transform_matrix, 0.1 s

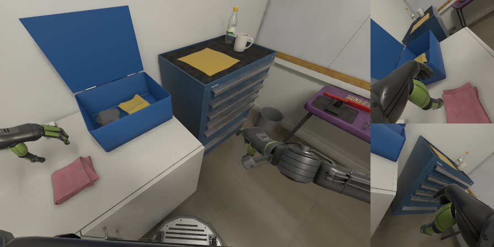R 400 -197 126, 28 8 -96, 94 16 29, 54, tips 15 -1 125, 15 94 125, 7 43 74, -10 41 66, -21 39 60. L 316 456 175, 9 -11 -99, -80 58 -14, 66, tips 15 -7 124, 21 -87 125, 4 -87 126, -13 -88 122, -27 -86 110. Base. Head 3 49. Camera 98 5 583, 66 3 -75, 5 -100 0
right matrix: -0.179 0.944 0.276 0.400 0.983 0.163 0.079 -0.197 0.030 0.286 -0.958 0.126; gripper: 0.054; thumb: 0.015 -0.001 0.125; index: 0.015 0.094 0.125; middle: 0.007 0.043 0.074; ring: -0.010 0.041 0.066; little: -0.021 0.039 0.060
left matrix: -0.592 -0.800 0.093 0.316 -0.805 0.584 -0.107 0.456 0.031 -0.138 -0.990 0.175; gripper: 0.066; thumb: 0.015 -0.007 0.124; index: 0.021 -0.087 0.125; middle: 0.004 -0.087 0.126; ring: -0.013 -0.088 0.122; little: -0.027 -0.086 0.110
base: 0.000 0.000 0.000
head: 0.049 0.850

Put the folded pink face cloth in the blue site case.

right matrix: -0.178 0.944 0.276 0.400 0.984 0.163 0.079 -0.197 0.029 0.286 -0.958 0.126; index: 0.015 0.093 0.125; little: -0.020 0.039 0.059
left matrix: -0.656 -0.751 0.076 0.292 -0.754 0.648 -0.105 0.469 0.030 -0.126 -0.992 0.152; little: -0.028 -0.089 0.108
head: 0.048 0.850
